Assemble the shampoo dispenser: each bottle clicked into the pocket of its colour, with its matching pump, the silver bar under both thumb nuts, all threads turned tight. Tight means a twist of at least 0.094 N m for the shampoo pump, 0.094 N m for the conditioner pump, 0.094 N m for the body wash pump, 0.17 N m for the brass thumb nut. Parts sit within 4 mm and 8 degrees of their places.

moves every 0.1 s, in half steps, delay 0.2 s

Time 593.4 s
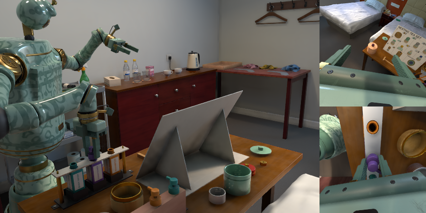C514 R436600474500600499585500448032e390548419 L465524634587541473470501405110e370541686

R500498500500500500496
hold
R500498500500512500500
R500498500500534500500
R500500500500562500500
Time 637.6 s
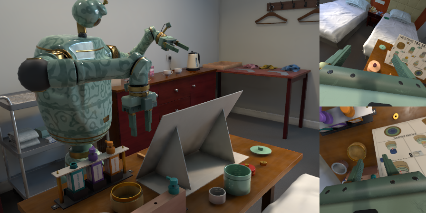C514 R479578468499600500572500570051e414522441 L532524631577541452447501415110e453541706

R513494395500486500500
R525498395498486500500
R536500401498486500500
R552510415498484500500
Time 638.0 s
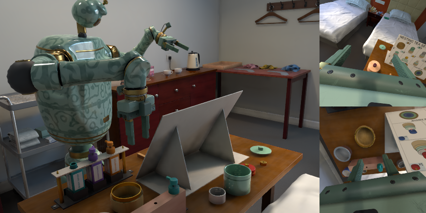C514 R480576448500600501565499576051e407523440 L532524631577541452447501415110e453541706

R567524434498482500500
R579540474498484500500
R582552507498486498500
R562560520496490497500
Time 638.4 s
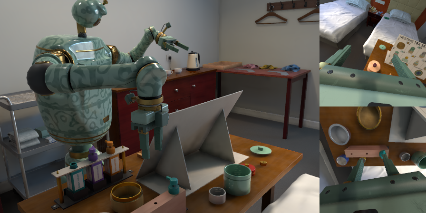C514 R492580429499600501554499584051e419525442 L532524631577541452447501415110e453541706

R538558516496494499500
R521546509498496500500
R509530506
R502514502
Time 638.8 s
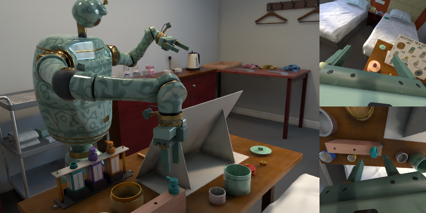C514 R504592432499600500548500588051e433530448 L532524631577541452447501415110e453541706

hold
hold
hold
R500514500
R500530500
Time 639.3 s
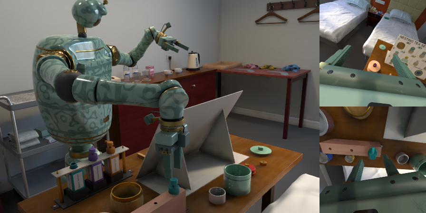C514 R504594432500600500548500588051e434532449 L532524631577541452447501415110e453541706

R500548500500502498500
R500560498
R500550498
R500532498
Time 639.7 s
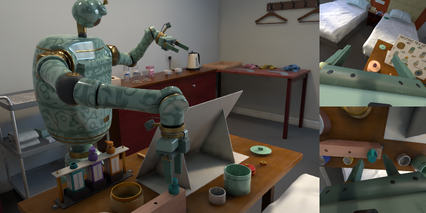C514 R504599432500600500548500588051e434535450 L532524631577541452447501415110e453541706

Re502498502
R498502500
hold
R498500500500500500477
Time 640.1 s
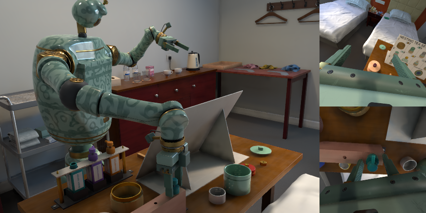C514 R504609432500600500548500588051e436538451 L532524631577541452447501415110e453541706

hold
hold
hold
hold
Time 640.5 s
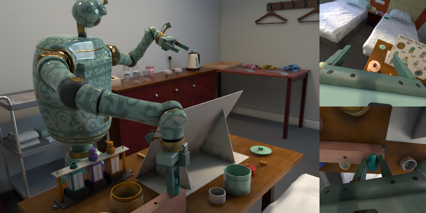C514 R504609432501600500548500588031e436538451 L532524631577541452447501415110e453541706

R500498500500500500495
hold
hold
R498500502
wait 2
R500486500
R500470500
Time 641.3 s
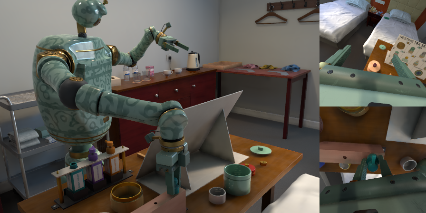C514 R504609432501600500548500588031e435538451 L532524631577541452447501415110e453541706

R500444500
R500420500
R498404500
R493402495
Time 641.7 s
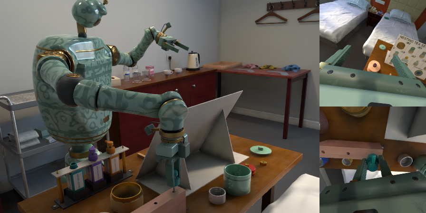C514 R504600432501600500548500588031e434535450 L532524631577541452447501415110e453541706

R476418474
R453440450
R440458433
R435472427
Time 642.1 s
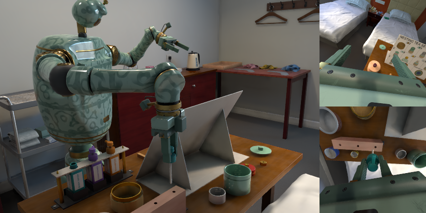C514 R501581428501600500548500588031e431527447 L532524631577541452447501415110e453541706

R435476427
R437478429
R445480438
R455484450
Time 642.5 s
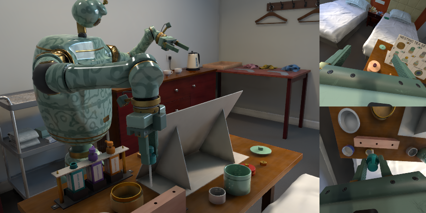C514 R487575412501600500548499588031e422525443 L532524631577541452447501415110e452541706

R469488467
R481492481
R491496490
hold
